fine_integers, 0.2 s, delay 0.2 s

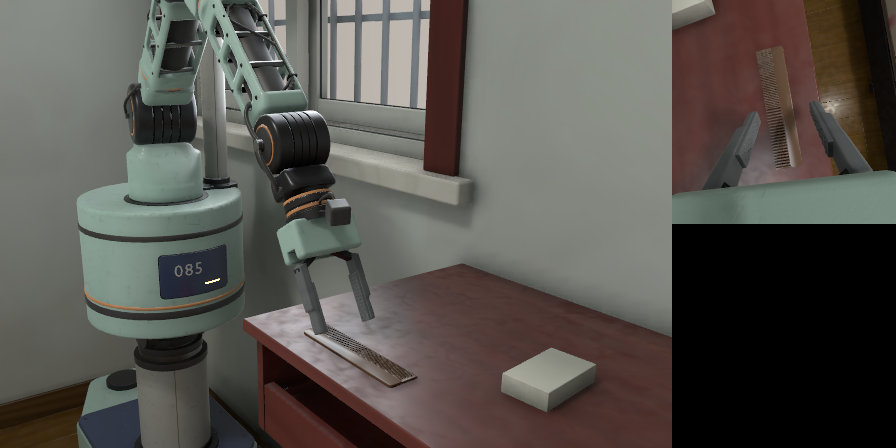R 757 -71 39, 50 0 -87, 0 -100 0, 58. Camera 1332 -500 350, -78 57 -26, 58 81 1
75683,-7091,3914,30336,-18,8103,5799

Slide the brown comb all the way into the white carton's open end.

75830,-6404,2652,30340,-15,8102,4799
